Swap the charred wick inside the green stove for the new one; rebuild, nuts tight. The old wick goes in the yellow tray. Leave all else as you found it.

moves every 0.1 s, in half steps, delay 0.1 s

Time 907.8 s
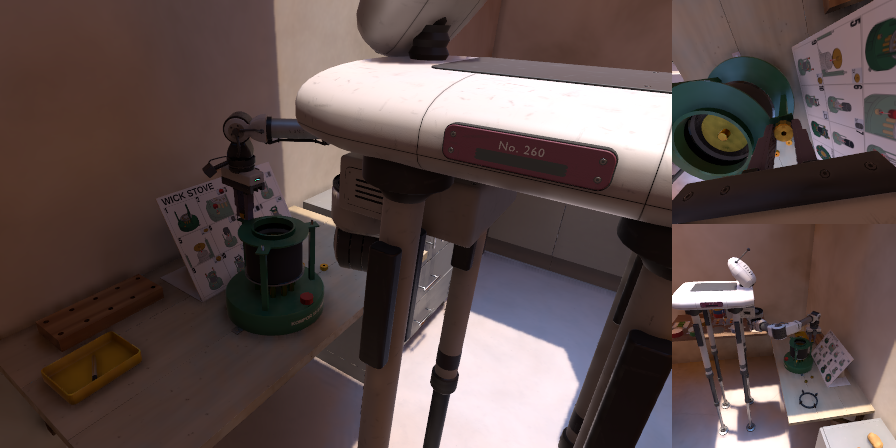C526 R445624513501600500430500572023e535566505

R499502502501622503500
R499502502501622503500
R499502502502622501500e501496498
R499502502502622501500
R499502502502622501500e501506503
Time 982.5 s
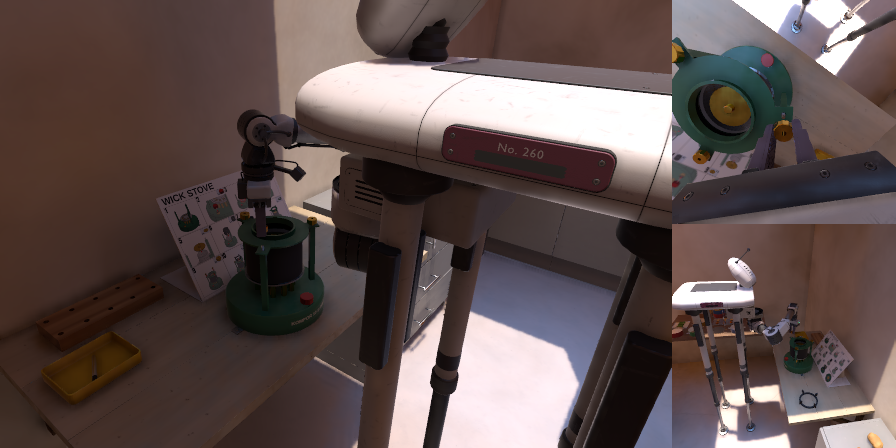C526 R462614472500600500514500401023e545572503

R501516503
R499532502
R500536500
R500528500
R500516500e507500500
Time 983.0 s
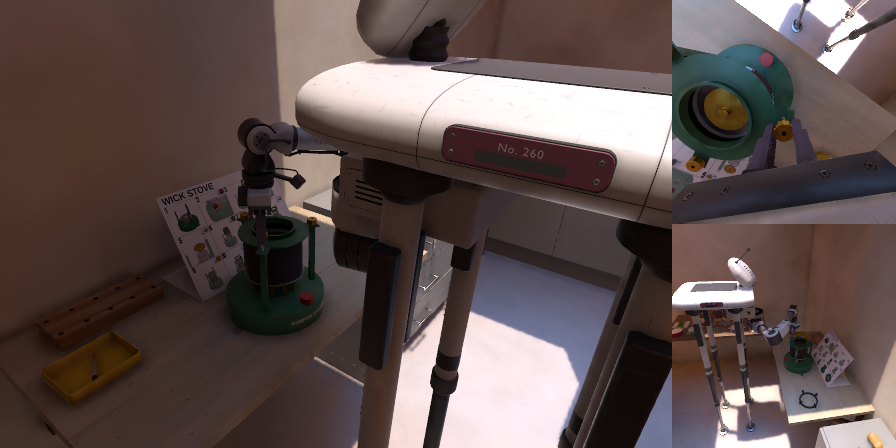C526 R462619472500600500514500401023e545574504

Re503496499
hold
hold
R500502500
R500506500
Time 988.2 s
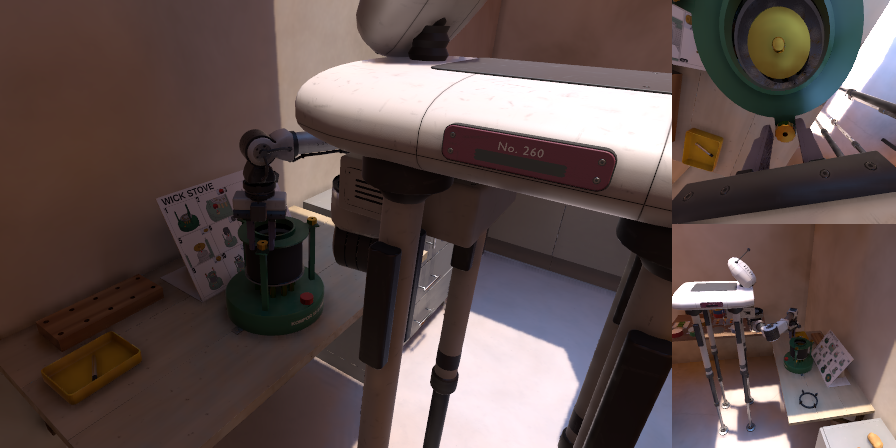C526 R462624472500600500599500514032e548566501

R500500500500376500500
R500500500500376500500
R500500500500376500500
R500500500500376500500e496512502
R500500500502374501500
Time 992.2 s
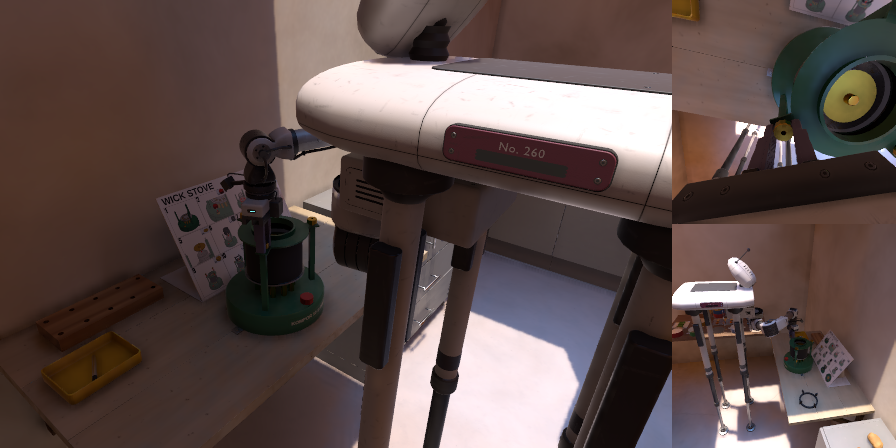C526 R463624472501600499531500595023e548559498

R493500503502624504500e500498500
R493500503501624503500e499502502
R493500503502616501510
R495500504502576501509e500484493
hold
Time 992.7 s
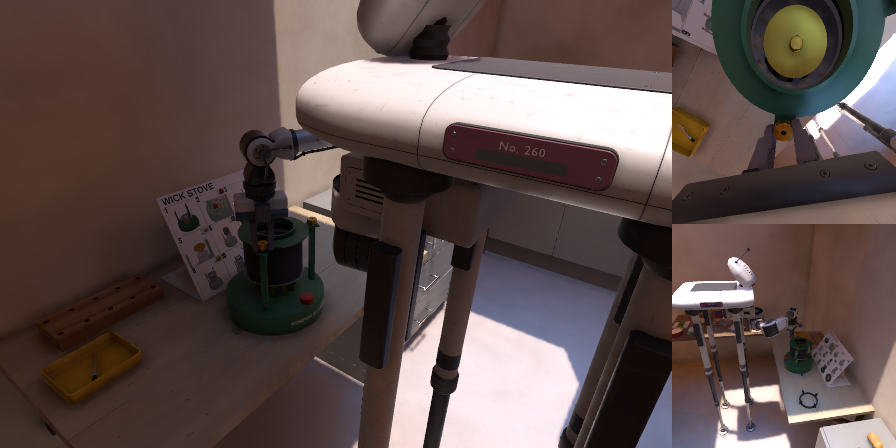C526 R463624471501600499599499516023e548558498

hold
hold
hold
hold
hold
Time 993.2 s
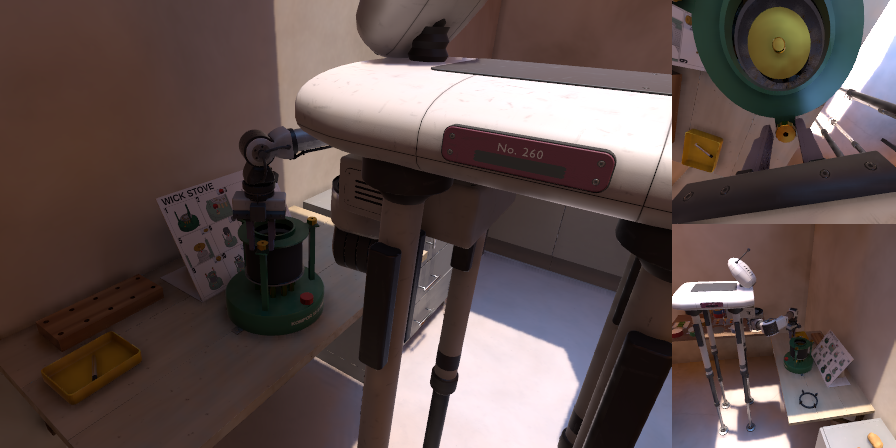C526 R462624472500600500600500503032e548557498

hold
R500500500500454500500
R500500500500406500500
R500500500500386500500
R500500500500384500500
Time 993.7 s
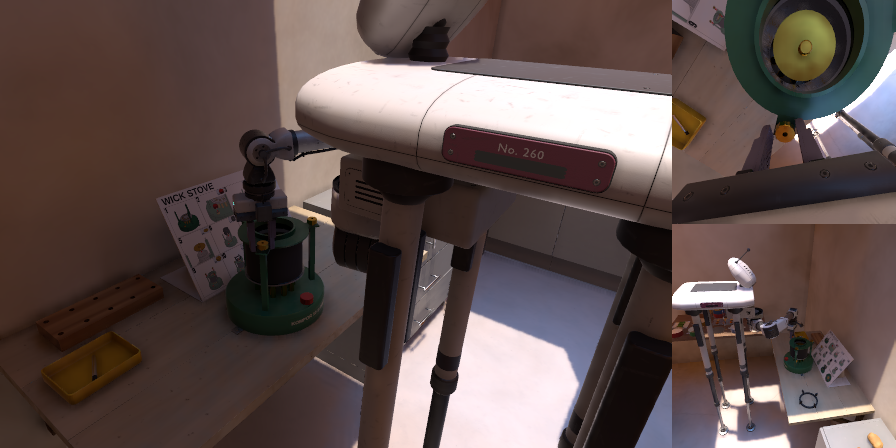C526 R462624472500600500590500544032e548561499

R500500500500384500500
R500500500501384498500
R500500500503384499500
R498500499500382500500e489552514
R500500500500382500500
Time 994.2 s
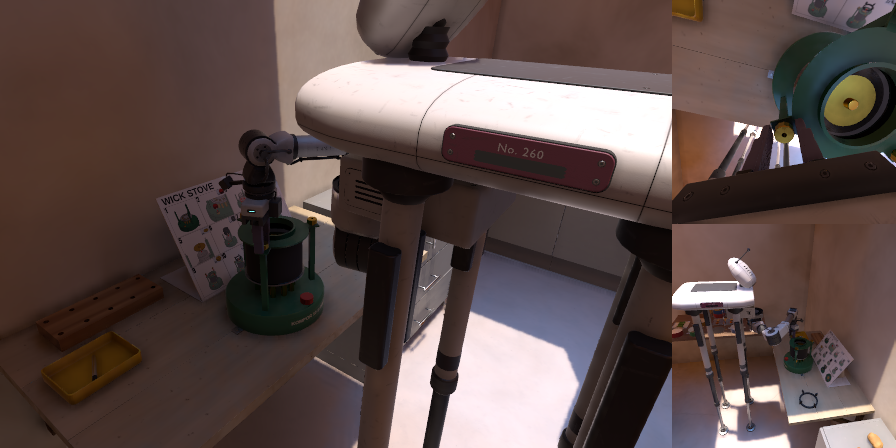C526 R462624472500600500507500600032e547573503

R500502500500384500500e497518505
R500500500501384498500e497498501
R500500500501384498500
R500500500500382500500e501496498
R500500500500382500500
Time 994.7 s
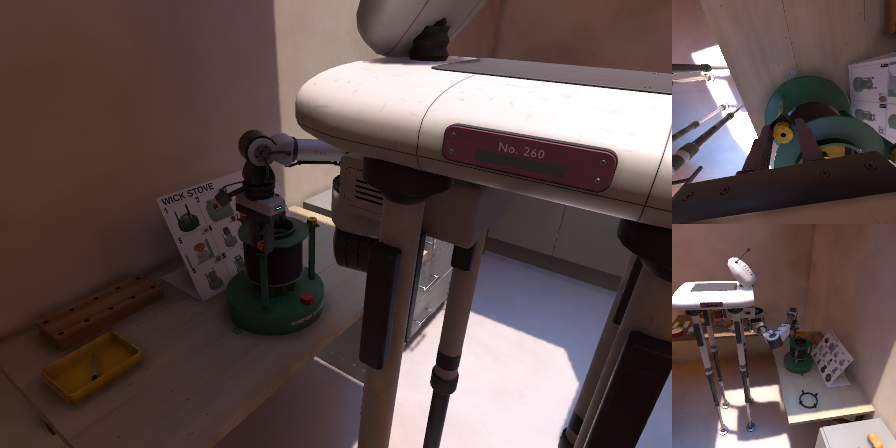C526 R462625472500600500416500555032e545580504

R502500501501384498500e498494499
R500500500500384500500e501494498
R500500500500384500500
R501500498500384500500e501496498
R500500500501382498500e502498501
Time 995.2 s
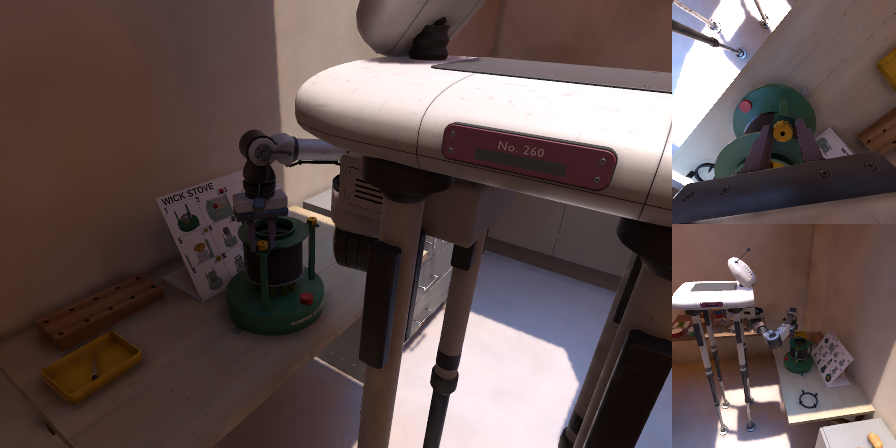C526 R462624472500600500411500454032e545579504

R500500500501382498500e497500501
R498500499500384500500e500496500
R500500500500392500468
R502500501500430500500
R500500500500472500500
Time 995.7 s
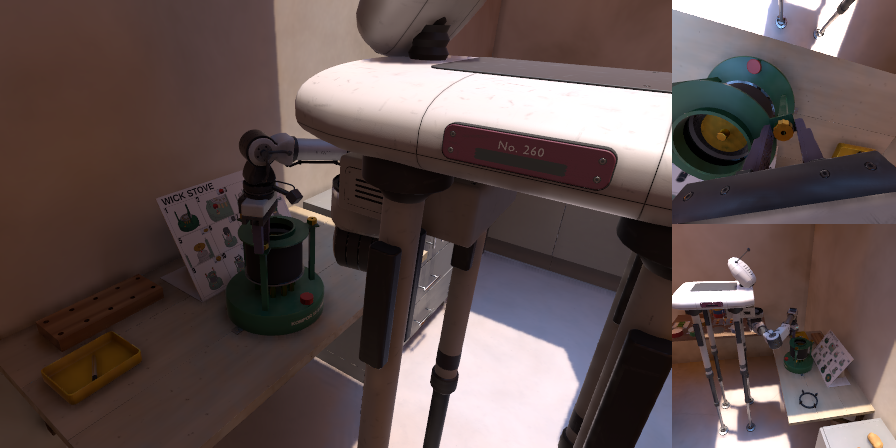C526 R462624472500600500491500400032e545579504

hold
hold
hold
R500500500500508500500
R500500500500550500500
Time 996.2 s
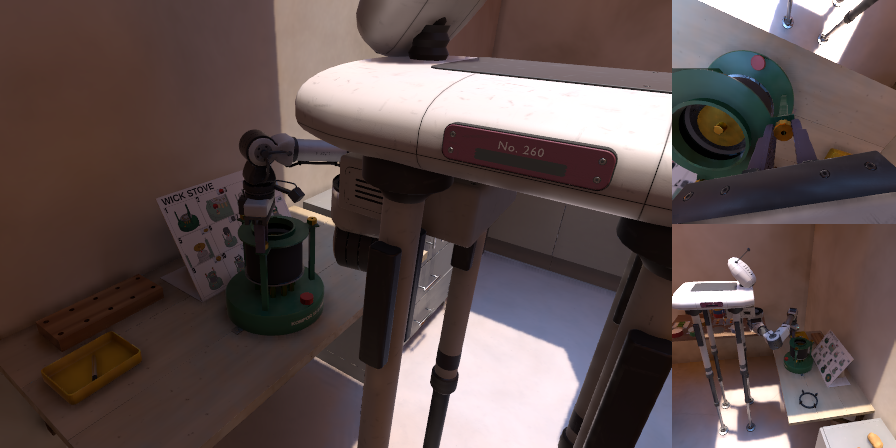C526 R462624472500600500495500400023e545580505

R500500500500596500500e508458491
R500500500500620500500
R500500500500624500500
R498500499499624502500
R499500497499624502500
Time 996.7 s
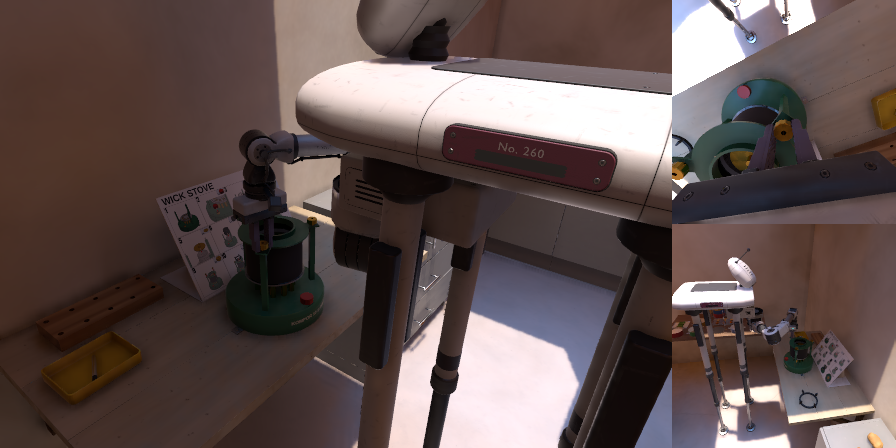C526 R462624472500600500419500442023e547571502

R499500497499624502500
R498500496499624502500
R497500498499624502500e502472489
R497502498501624503500e500482493
R495500497501624503500e500500500
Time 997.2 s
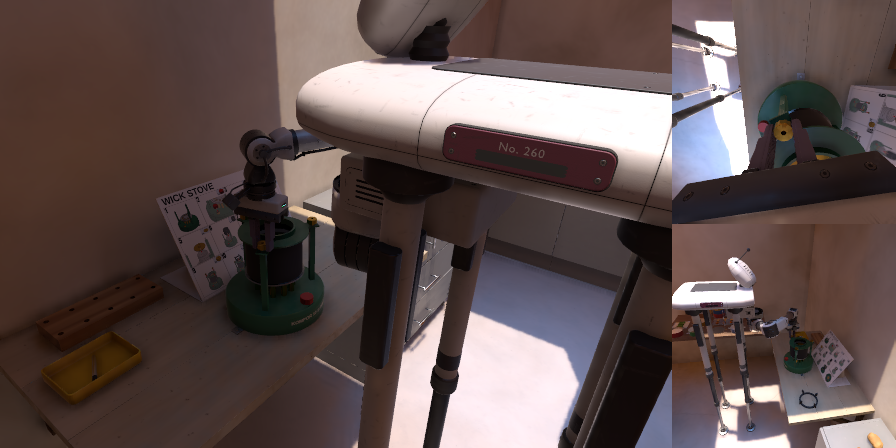C526 R463624472501600500412501548023e548560499

R495500497501624503500e500498500
R494500498501624503500e500510504
R494500498501624503500e500498500
R493500500501624503500e501506503
R493500500501626503500e499494497
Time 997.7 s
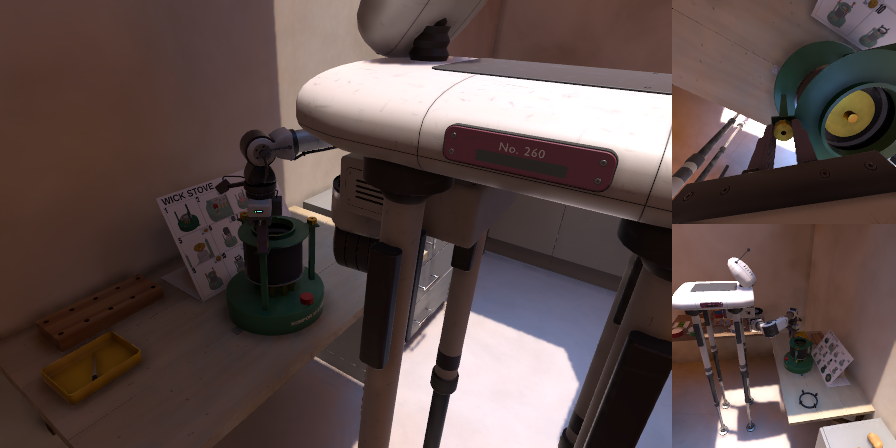C526 R463624472501600500505500600023e548559498

R493500500501626503500e499504502
R494500501503624502500e498494499
R493500503503624502500e498504503
R493500503502624501500e499502502
R493500503502624501500e500506504
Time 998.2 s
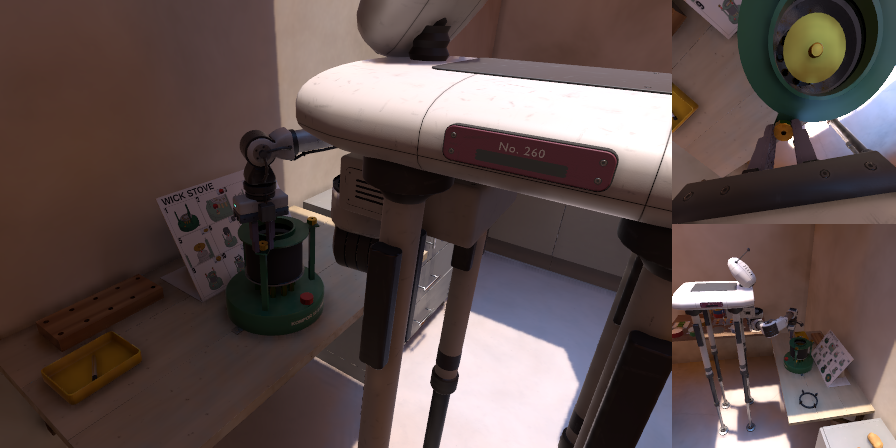C526 R463625472501600499592500538023e548559498

R495500504502616501510
R496500502502576501509
R496500502502530501500
hold
hold
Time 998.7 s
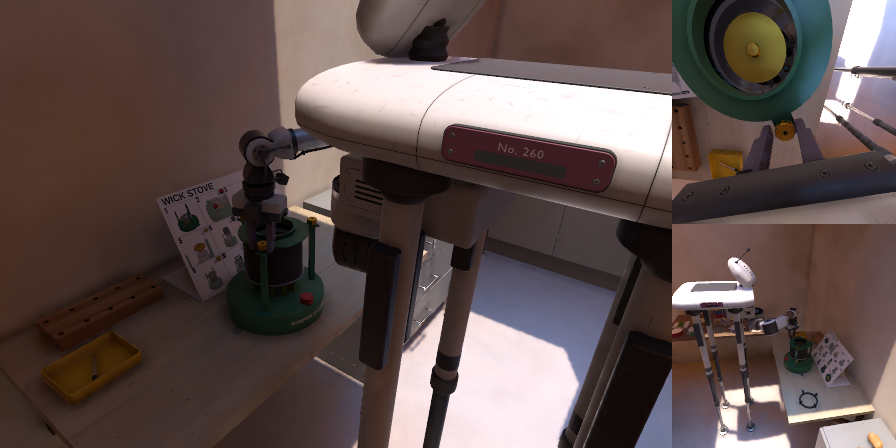C526 R462625472500600500596500472032e548557497

R502500501
hold
hold
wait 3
R500500500500454500500e498526511
R500500500500406500500
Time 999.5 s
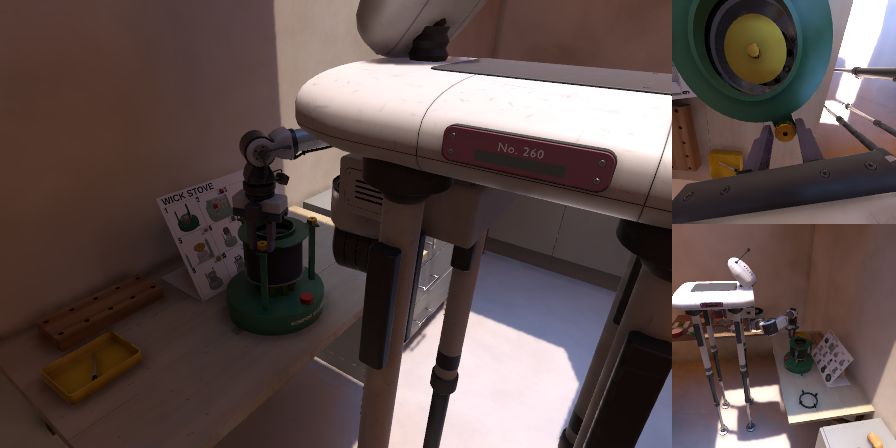C526 R462625472500600500596500473032e548557497

R498500499500384500500
R500500500500384500500
R500500500501384498500
R500500500501384498500e492548516
R500500500500384500500
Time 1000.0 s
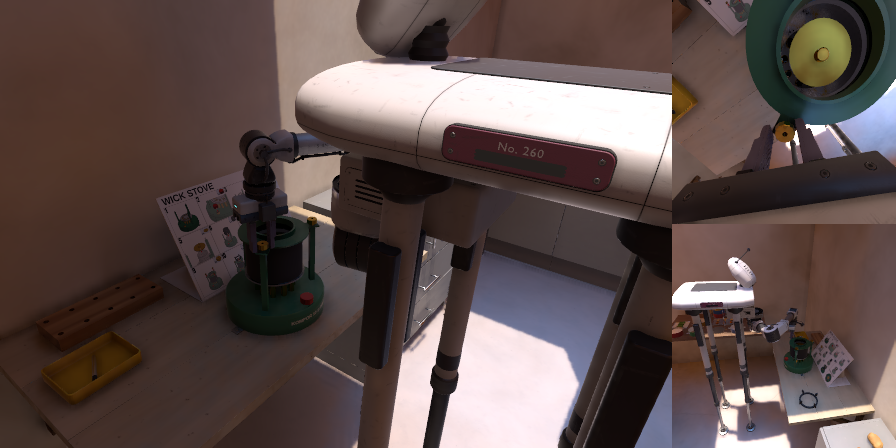C526 R462625472500600500578500563032e547568502

R500500500500384500500
R500500500500382500500
R500502500500382500500e495518504
R500502500500384500500e500502500
R500500500503384499500
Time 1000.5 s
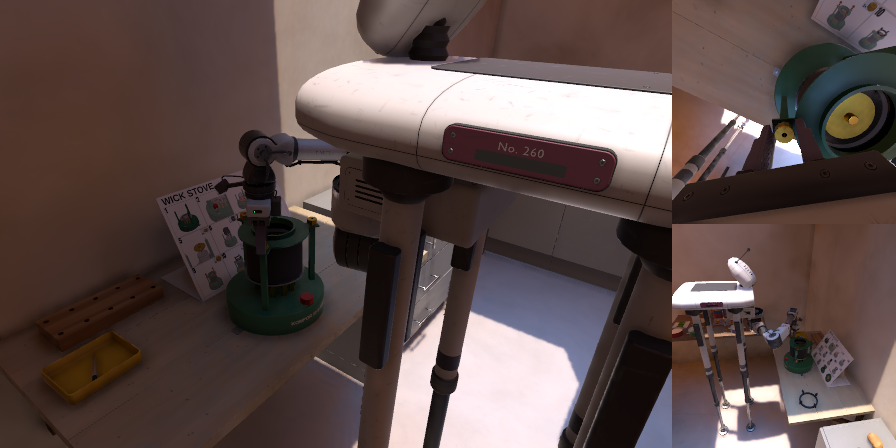C526 R462625472500600499484500599032e546579504

R500500500500384500500e500496500
R500500500500384500500
R502500501500384500500e501496498
R500500500500382500500e501492498
R499500502501382498500
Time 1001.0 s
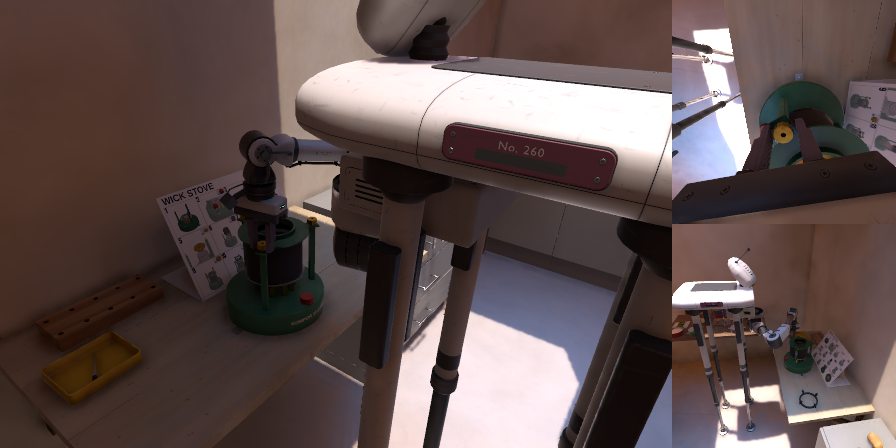C526 R462625472500600500406500535032e546579504

R500500500501384498500e500494500
R500500500500384500500e500498500
R500498500500384500500
R498500499500382500500e502502501
R500502500500390500468e501494498
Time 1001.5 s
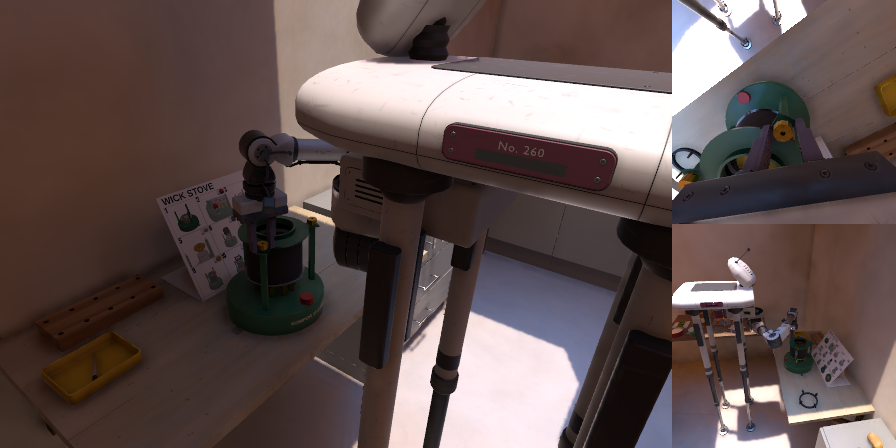C526 R462624472500600500423500436032e545580504

R500500500501430498500
hold
R500500500500496500500
hold
hold
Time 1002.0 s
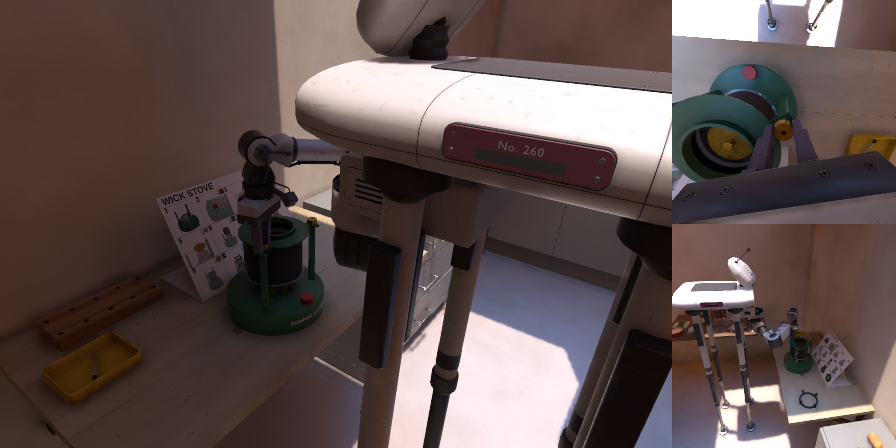C526 R462625472500600500466500406023e545579504

R501500498500508500500
R501500498500550500500
R501500498500596500500
R501500498500620500500
R499500497499626502500
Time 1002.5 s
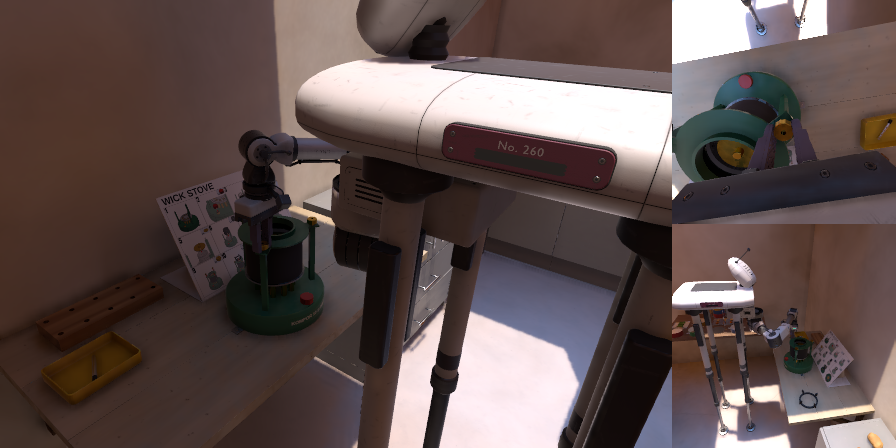C526 R462625472500600500437500423023e546576504

R499500497499626502500
R499500497499626502500
R498500496499626502500e505444482
R498500496499626502500
R495500497501626503500e502472489
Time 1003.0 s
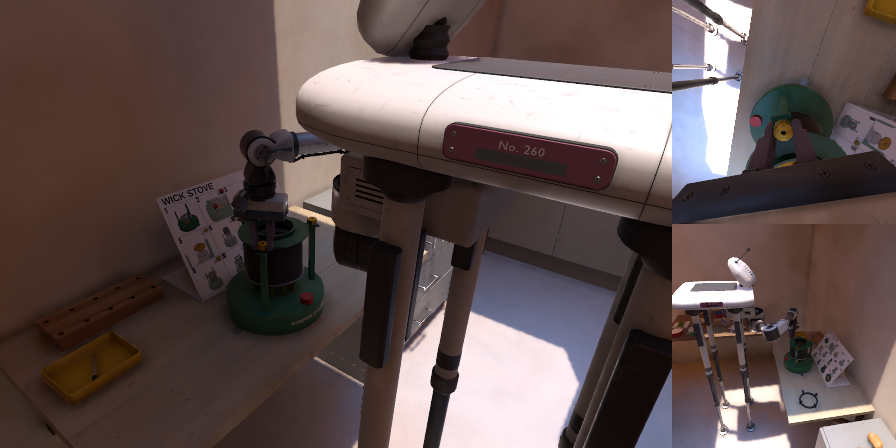C526 R463625472500600500403500523023e548564500

R495500497501626503500e499486494
R495500497501626503500e497502501
R494500498501626503500e500498500
R492500497501626503500e497510505
R493500500501626503500e498496499
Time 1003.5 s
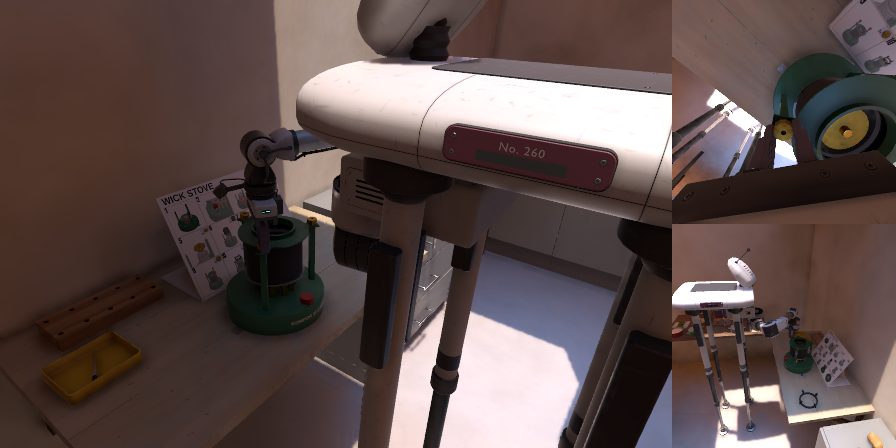C526 R463625472501600500479500598023e548560498

R493500500501626503500e499504502
R493500500501626503500e499494497
R492500502502626504500e501504503
R493500503502626504500e499492497
R493500503501626503500e499502502
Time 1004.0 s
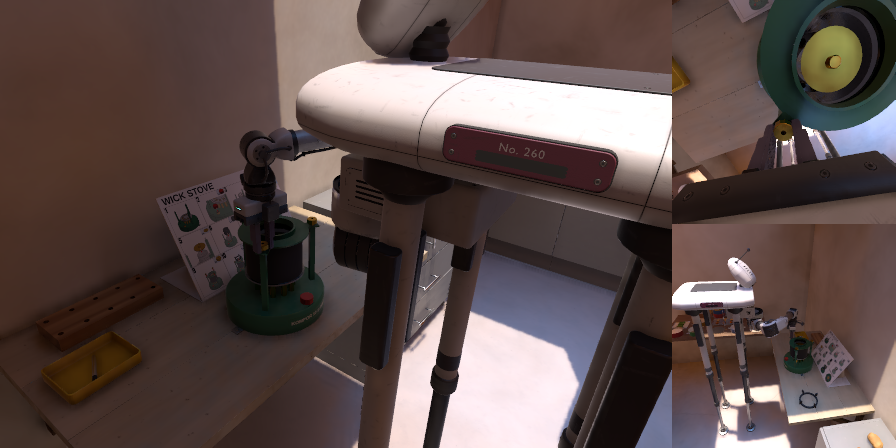C526 R463625471501600499579500561023e548560498

R495500504502626501500e499502502
R495500504502626501500e498508503
R495500504502618501510
R498500503502578501509
R498500503
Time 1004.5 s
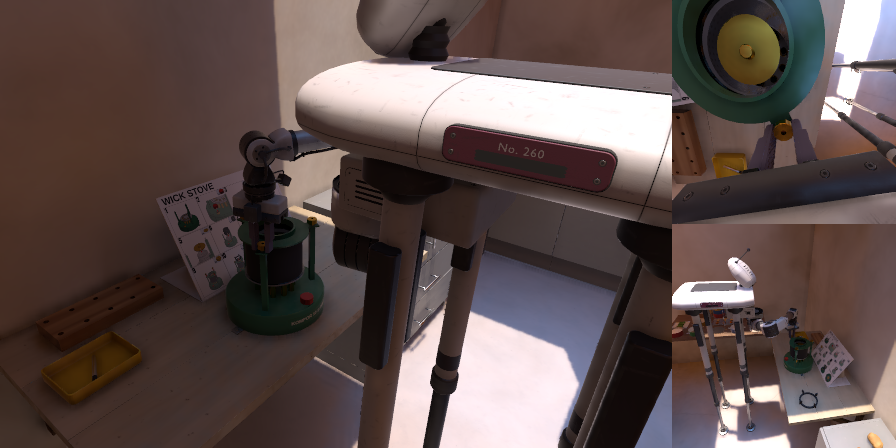C526 R462625471500600499590499457023e548559498

hold
hold
hold
hold
hold
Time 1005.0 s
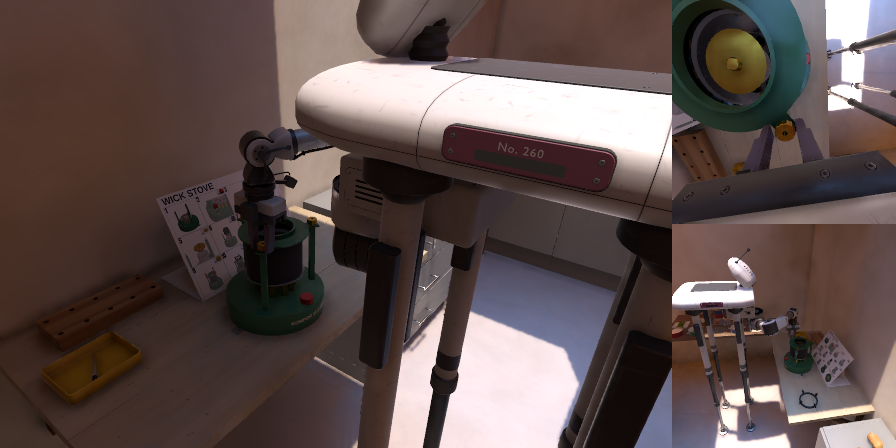C526 R462625472500600500584500445032e548557498

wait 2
R500500500500450500500e500530512
R500500500500400500500
R500500500500378500500
R500500500500378500500
R500500500501376498500
